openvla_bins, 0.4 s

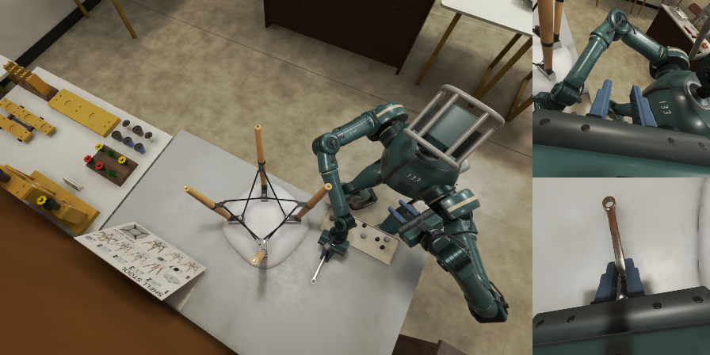R 245 334 1206, -24 79 56, -86 -44 24, 14. L 408 93 898, -33 -55 77, 85 -53 -1, 28. Base. Camera 2003, -6 -40 -91

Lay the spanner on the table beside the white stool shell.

128 129 132 128 128 128 1 128 128 128 128 128 128 66 128 128 128
